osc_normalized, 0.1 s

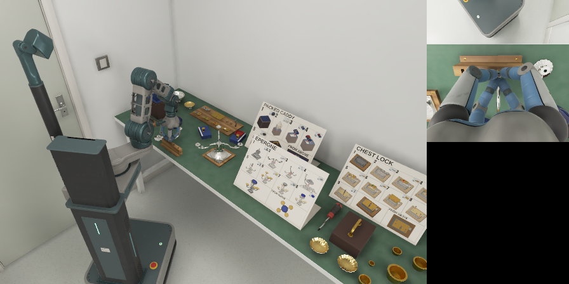R 418 -196 868, -10 6 -99, 98 16 -9, 7, tips 0 -13 157, 20 0 156, 0 12 154, -7 0 155. Base. Camera -1014 -677 2001, 78 12 -62, 15 -99 0

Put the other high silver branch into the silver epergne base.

[0.000, 0.000, 0.000, 0.000, 0.000, 0.000, 1.00, 0.000, 0.000, 0.000, 0.000, 0.000, 0.000, 0.000, 0.000, 0.000, 0.000, 0.000, 0.000, 0.000, 0.000, 0.000]
